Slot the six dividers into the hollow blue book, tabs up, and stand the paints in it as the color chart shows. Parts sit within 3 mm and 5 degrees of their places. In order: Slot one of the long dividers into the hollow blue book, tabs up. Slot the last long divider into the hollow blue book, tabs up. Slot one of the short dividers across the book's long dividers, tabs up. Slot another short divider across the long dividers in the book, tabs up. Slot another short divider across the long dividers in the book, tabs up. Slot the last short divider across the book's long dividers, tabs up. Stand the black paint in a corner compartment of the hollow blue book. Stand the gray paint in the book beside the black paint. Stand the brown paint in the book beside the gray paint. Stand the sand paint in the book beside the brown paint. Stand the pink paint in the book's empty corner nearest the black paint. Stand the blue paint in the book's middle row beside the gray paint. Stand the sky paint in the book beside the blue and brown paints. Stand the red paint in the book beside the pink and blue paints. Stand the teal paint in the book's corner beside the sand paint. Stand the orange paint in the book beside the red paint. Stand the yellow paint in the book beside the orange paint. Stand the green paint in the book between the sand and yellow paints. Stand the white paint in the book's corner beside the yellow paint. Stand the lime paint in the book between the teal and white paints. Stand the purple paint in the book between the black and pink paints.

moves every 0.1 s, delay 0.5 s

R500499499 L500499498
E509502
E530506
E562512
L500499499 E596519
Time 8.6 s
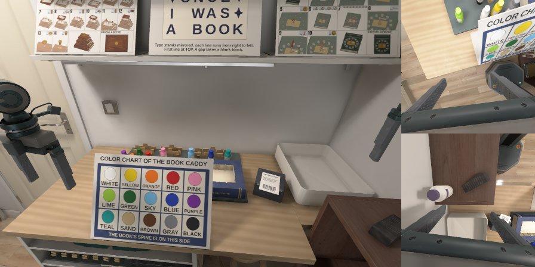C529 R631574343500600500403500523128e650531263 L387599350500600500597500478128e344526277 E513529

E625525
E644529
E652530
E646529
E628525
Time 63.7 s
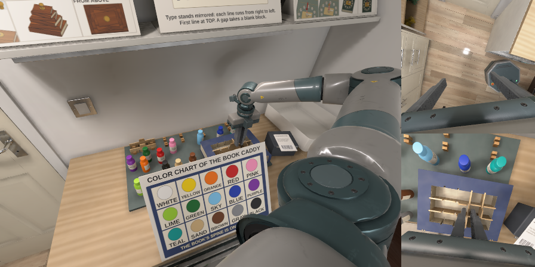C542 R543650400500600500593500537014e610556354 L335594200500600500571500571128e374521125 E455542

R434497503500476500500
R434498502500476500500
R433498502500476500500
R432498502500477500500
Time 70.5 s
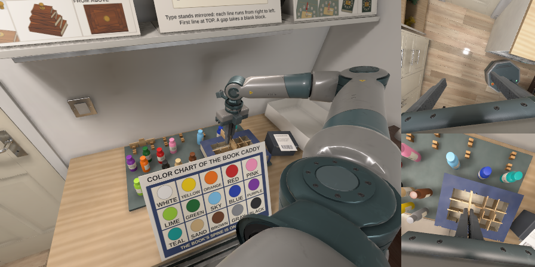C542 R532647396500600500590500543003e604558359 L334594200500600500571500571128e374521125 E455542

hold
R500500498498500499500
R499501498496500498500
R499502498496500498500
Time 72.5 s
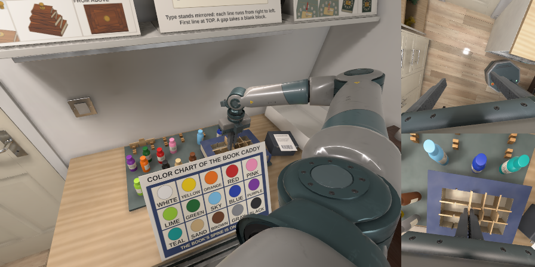C542 R534657396501600498594500535003e604560359 L334594200500600500571500571128e374521125 E455542

hold
R501499498
hold
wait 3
R501506499
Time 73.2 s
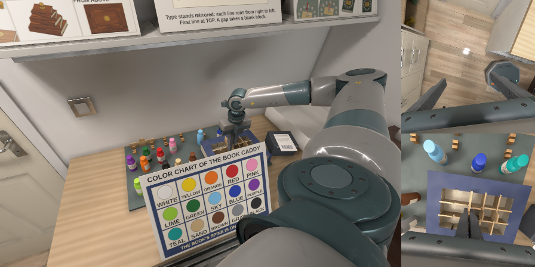C542 R535657396500600500594500535003e605559358 L335594200500600500571500571128e374521125 E455542

R501512499
R501517499
R501517499
R501513499
R501509500500500500510
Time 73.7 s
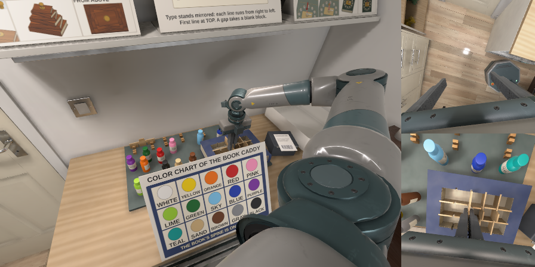C542 R535657396500600500594500535003e605559358 L335594200500600500571500571128e374521125 E455542

R501504499500500500500
hold
hold
R500497500
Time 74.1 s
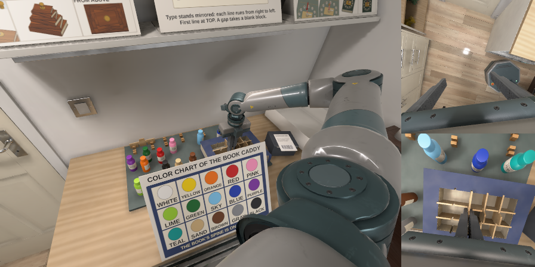C542 R535662396500600500594500534003e604560359 L335594200500600500571500571128e374521125 E455542

R500489500
R500478500
R501461499
R499448499500498500500
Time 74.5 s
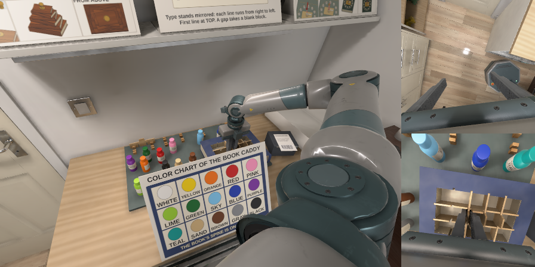C542 R535664396500600500594500534013e603561359 L335594200500600500571500571128e374521125 E455542

R490443500500492500500
R477448503500484500500
R461461505500479500500e475501520
R450475508500477499500e460504529
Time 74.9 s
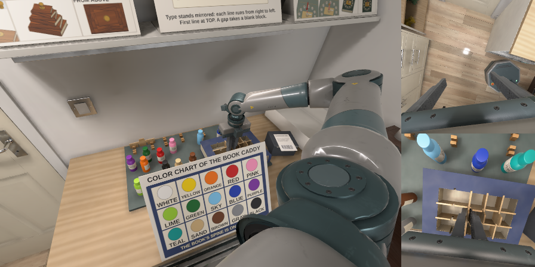C542 R535660396500600500594500534013e604560359 L335594200500600500571500571128e374521125 E455542

R443487509500477499500
R440494509500477499500
R440497508500478500500
R440497508500478500500
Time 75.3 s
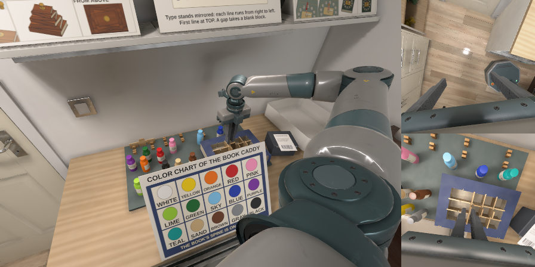C542 R530642397500600501589500545013e605557358 L334594200500600500571500571128e374521125 E455542

R440498508500477501500
R439498509500477501500
R439499509500477501500e442503518
R439498510501478500500
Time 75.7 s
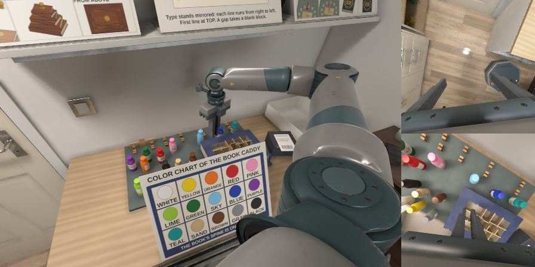C542 R511638400501600500574499567013e592559367 L335594200500600500571500571128e374521125 E455542

R440498509501477500500
R440498509501477500500
R440498509501477501500
R439498509501478501500
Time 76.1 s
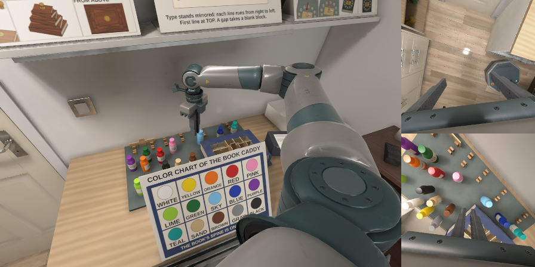C542 R490637403500600499553500585013e573562375 L335594200500600500571500571128e375521125 E455542

R439498510502478501500
R439498510504477501500
R440499510505477502500
R440501510506477502500
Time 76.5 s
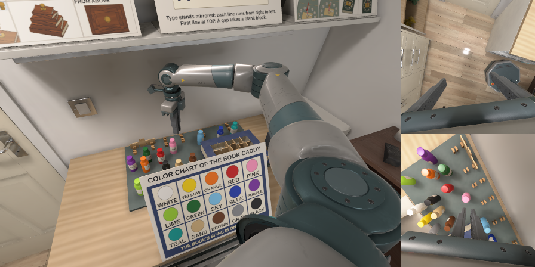C542 R469638406501600500528500596013e553563380 L335595200500600500571500571128e375522124 E455542

R443509510506478501500
R449517510506479501500
R463524507504482500500
R480526504503486500500
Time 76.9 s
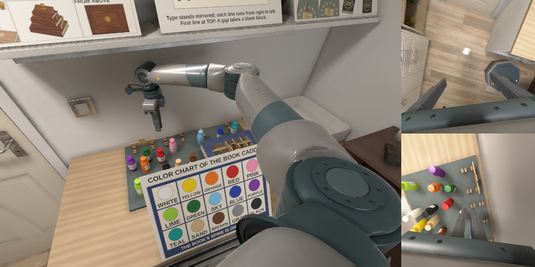C542 R448637410500600502502498600013e531564381 L335595200500600500571500571128e375522124 E455542

R493518502
R500509501501496501500
hold
hold
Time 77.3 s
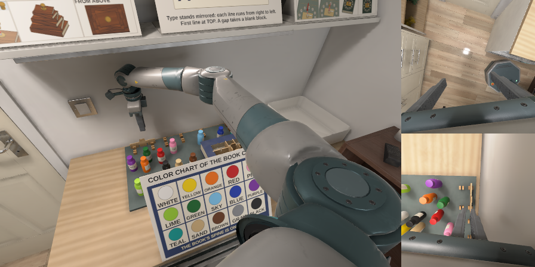C542 R429641413498600507476493597013e511565377 L335595200500600500571500571128e375522124 E455542

hold
R501511500
R500523501
R500536502
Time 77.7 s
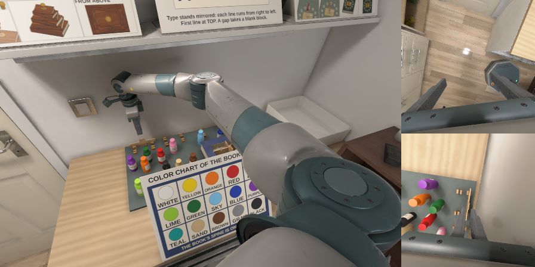C542 R425647414497600508466491594013e505569375 L335595200500600500571500571128e375522124 E455542

R500540503
R501537503
R501527502
R501515501
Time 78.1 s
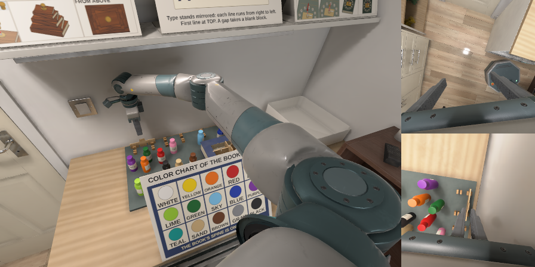C542 R425648414497600508466491594013e505569375 L335595200500600500571500571128e375522124 E455542

hold
hold
R502500500500500500487
hold
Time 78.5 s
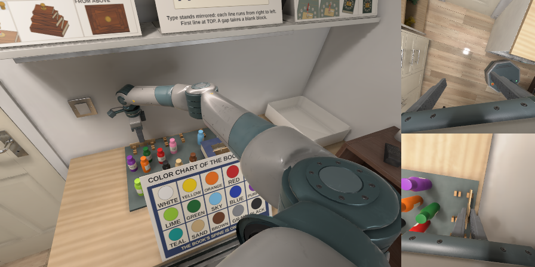C542 R424662415497600508466492594013e502576372 L335595200500600500571500571128e375522124 E455542

hold
hold
R501498500
R501489499
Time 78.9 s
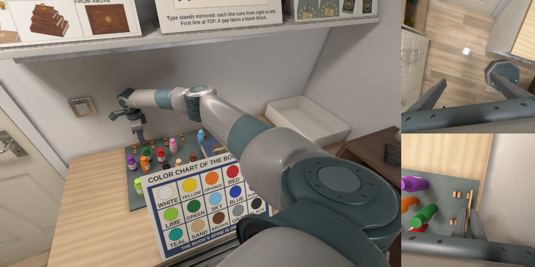C542 R424664415497600508466491594008e501578372 L335595200500600500571500571128e375522124 E455542

R502477499501501501500
R506460498500506501500
R511448497500513501500
R523446494498519501500
R535450491496522500500
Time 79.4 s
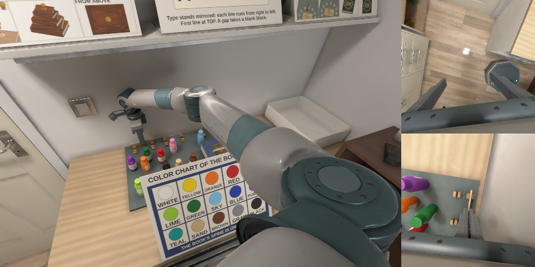C542 R424664415497600508466492594003e500578372 L335595200500600500571500571128e375522124 E455542

R548461488495523500500e547480514
R556470487494523500500e551483513
R561481485494524499500
R564487485494524499500
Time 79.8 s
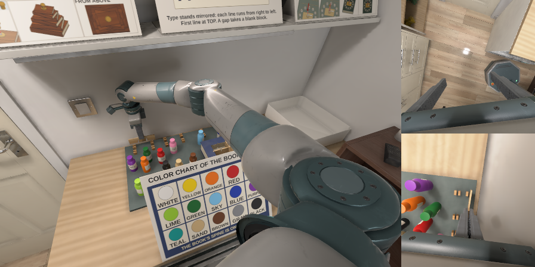C542 R425654414497600509472491595003e505573374 L335595200500600500571500571128e375522124 E455542

R564492484495524499500
R564494485497524499500
R564496485498524499500
R564497486499523500500
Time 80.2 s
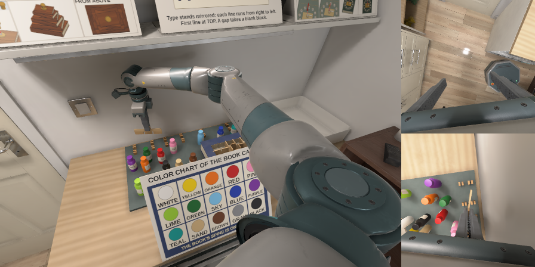C542 R439639411498600506498494600003e521565379 L335594200500600500571500571128e375522124 E455542

R564497486499523500500
R564497487499524500500
R564497487499524500500
R564497486499524500500
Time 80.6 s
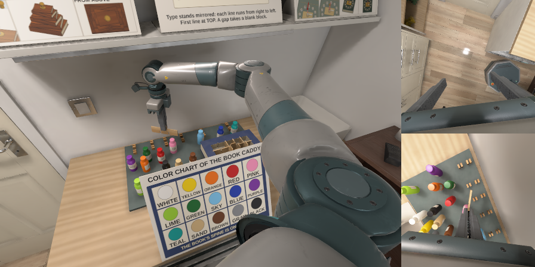C542 R460635406500600501526499597003e542562381 L335594200500600500571500571128e375521124 E455542

R563497486499523500500
R563498485499523500500
R563503485499523499500
R561510486499524499500
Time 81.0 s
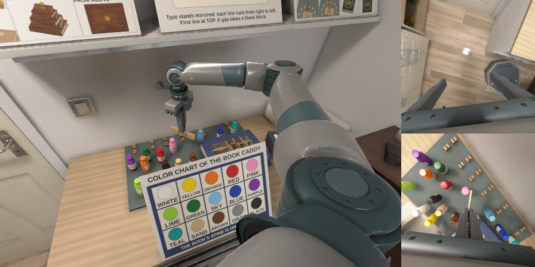C542 R481634402500600501551499586003e564561378 L335594200500600500571500571128e375521124 E455542

R555522487499524499500
R545533490500523500500
R530537493500518500500
R516533496500512500500
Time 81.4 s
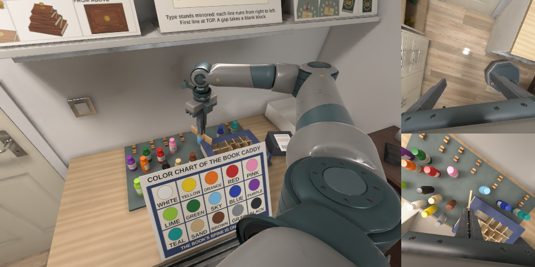C542 R502633397499600501573500568003e584560371 L335594200500600500571500571128e375521124 E455542

R505521498500506500500
R501510499500503500500
hold
R501499499
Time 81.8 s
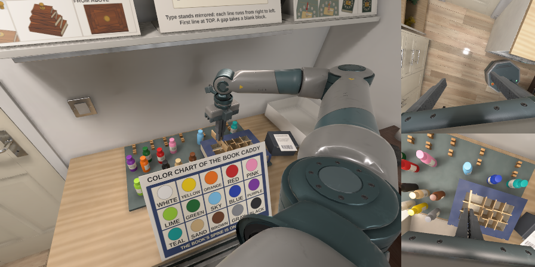C542 R521639393500600500589500545003e599559362 L335594200500600500571500571128e374521125 E455542

hold
hold
R500500499498499500500
R499501499496499499500
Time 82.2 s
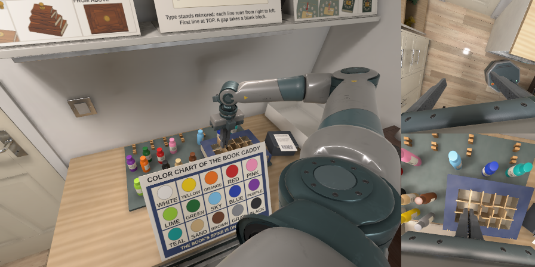C542 R525648392500600500594500535003e601559361 L335594200500600500571500571128e374521125 E455542

R499501499496500499500
R501501499
R502501500
R503501500500502500500
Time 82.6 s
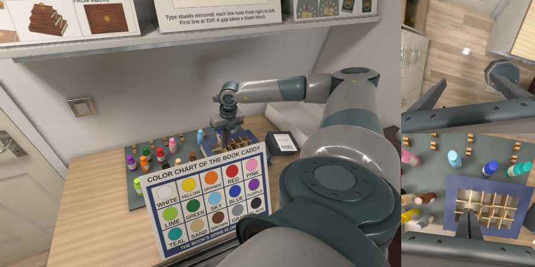C542 R525648392500600500594500534003e601559361 L335594200500600500571500571128e374521125 E455542

R501501501
R499502502
R499502502501501500500
R499503501502500500500
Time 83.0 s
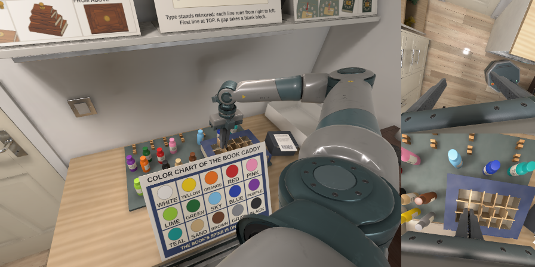C542 R525649392501600496594500535003e600560362 L335594200500600500571500571128e374521125 E455542

R501502500502498501500
R502501500502497501500
R502501499502498501500
R501501498503500501500
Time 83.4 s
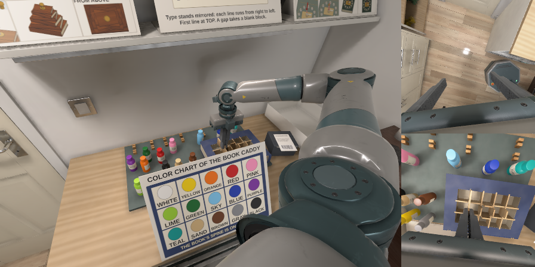C542 R525649393501600496594501533003e600560362 L335594200500600500571500571128e374521125 E455542

hold
hold
R501500499
hold
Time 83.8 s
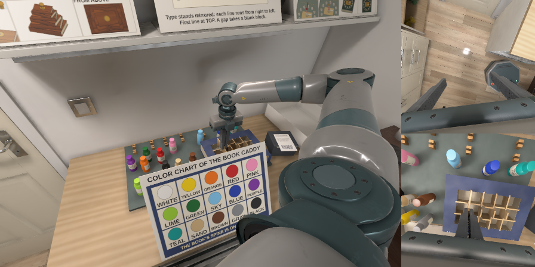C542 R525650393501600498594500534003e600560362 L335594200500600500571500571128e374521125 E455542

hold
R501506499
R501512499
R501517499
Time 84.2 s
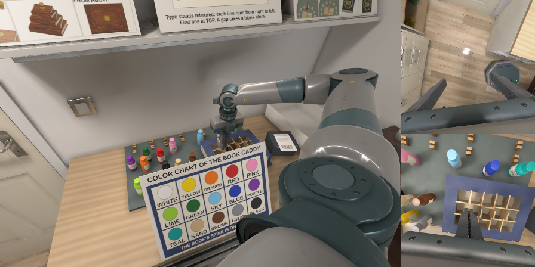C542 R525651392500600500594500534003e601560361 L335594200500600500571500571128e374521125 E455542

R501517499
R501513500
R501508500500500500511
R501503500
hold
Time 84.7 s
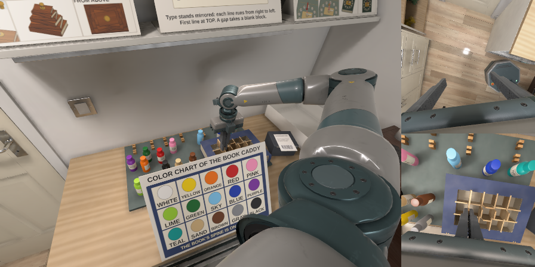C542 R525653392500600500594500534003e601560361 L335594200500600500571500571128e374521125 E455542

hold
R500498499
R500489499
R499479499501499500500
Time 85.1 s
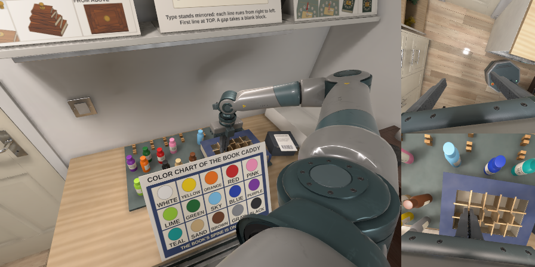C542 R525658392500600500594500534003e600562362 L335594200500600500571500571128e374521125 E455542

R491467496501495500500
R481463492500490500526e492493507
R463468486500484500500
R449479482500481500500
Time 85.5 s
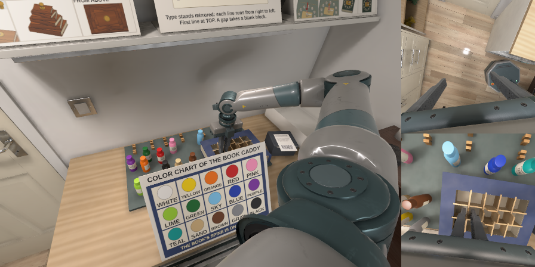C542 R525658392500600500594500534014e599562362 L335594200500600500571500571128e374521125 E455542

R439489478500479499500
R436494477500479500500
R436495477500478500500
R437495477500479500500
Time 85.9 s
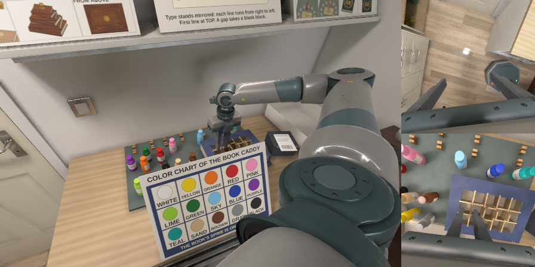C542 R521648391500600501591500541039e600560362 L335594200500600500571500571128e374521125 E455542

R436494477500479500500e437505522
R437495477499479500500
R437495477500479500500
R440496478500479500500
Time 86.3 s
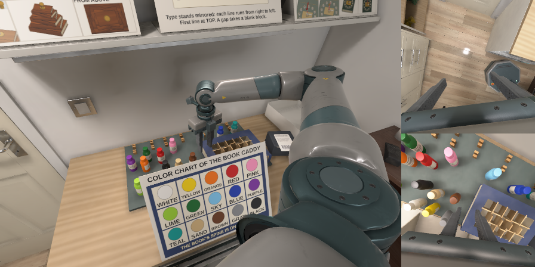C542 R501644384500600501579500562040e586562370 L335594200500600500571500571128e375521125 E455542

R451501482500483501500
R466505487500487501500
R483506493500493501500
R494503497
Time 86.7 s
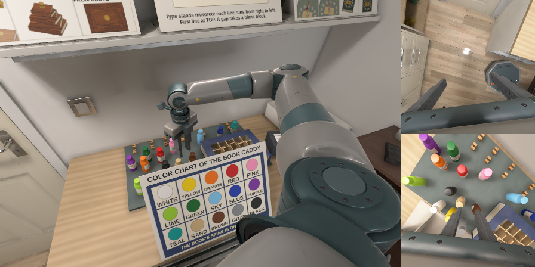C542 R479642376500600500560500580040e566564377 L335594200500600500571500571128e375521125 E455542

hold
R501500500
hold
hold
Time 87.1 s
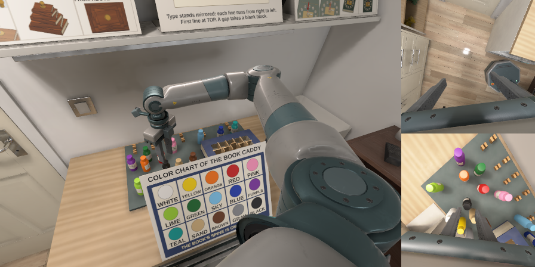C542 R463642371501600500544499590040e548566380 L335594200500600500571500571128e375521125 E455542

hold
R501506501
R502514501
R502522501
R502524500
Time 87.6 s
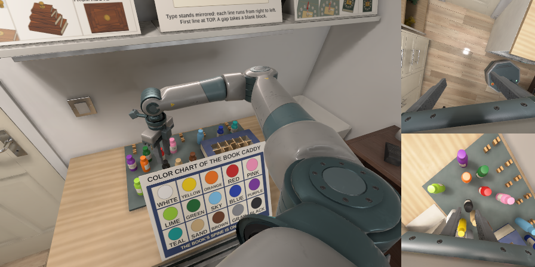C542 R462643370500600500542500591040e546566381 L335594200500600500571500571128e375521124 E455542

R501521500
R501515500
R501508500
R501503500
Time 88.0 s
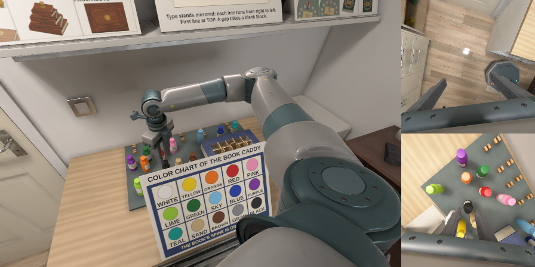C542 R462646371500600500543500591040e546567380 L335594200500600500571500571128e375521125 E455542

hold
R501500499500500500460
hold
hold
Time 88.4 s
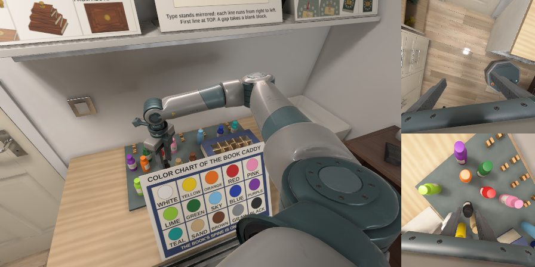C542 R462653371500600500543500591040e545571380 L335594200500600500571500571128e375521124 E455542

hold
R501497499
R501488500
R501475500
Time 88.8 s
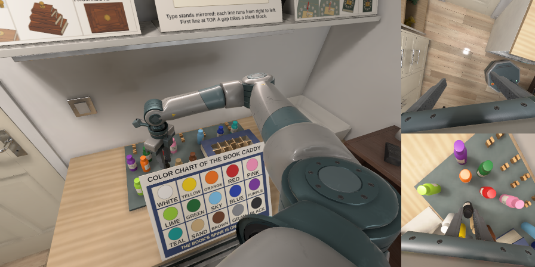C542 R462653371500600500543500591023e545572380 L335594200500600500571500571128e375521124 E455542

R501457500e502477503
R502443500
R506438501
R514443503
R532460507
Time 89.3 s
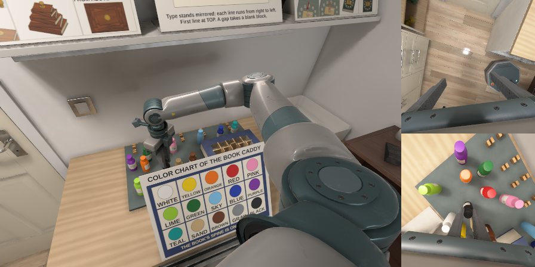C542 R462652371500600500542500591023e545571380 L335594200500600500571500571128e375521124 E455542

R551478511
R565493515499500500500
R570500516
R571503516
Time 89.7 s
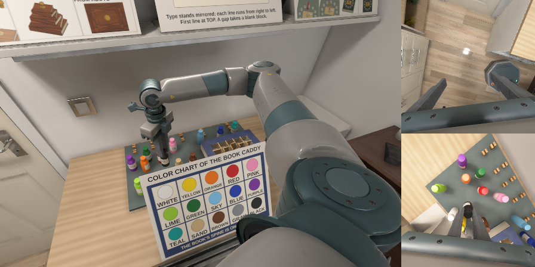C542 R462634371500600501543499590023e547563381 L335594200500600500571500571128e375521124 E455542

R570504516
R569504516
R569504516
R570503516
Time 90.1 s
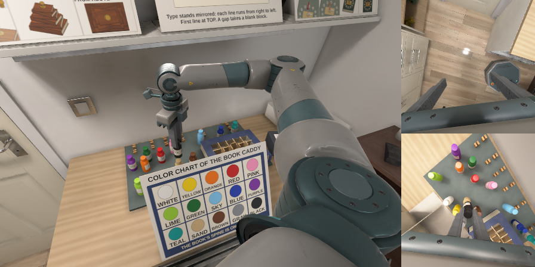C542 R479626375500600500542500591023e561558379 L335594200500600500571500571128e375521124 E455542

R570504516
R570504516
R570504516
R570504516
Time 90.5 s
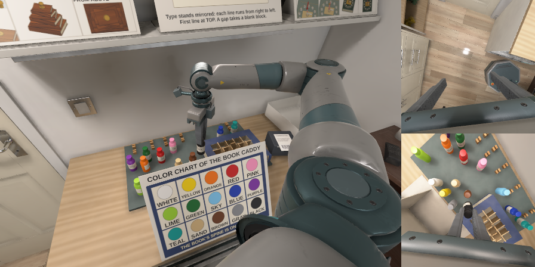C542 R502628381499600500542500591023e584558371 L335594200500600500571500571128e375521124 E455542

R570503516
R569503515e534494465
R566504515e529496468
R554507512
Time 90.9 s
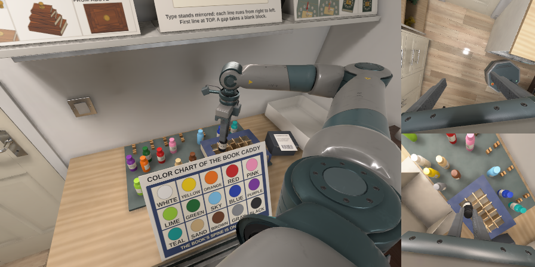C542 R526629386499600500542501591023e604556359 L335594200500600500571500571128e374521125 E455542

R539510508
R521509504
hold
hold
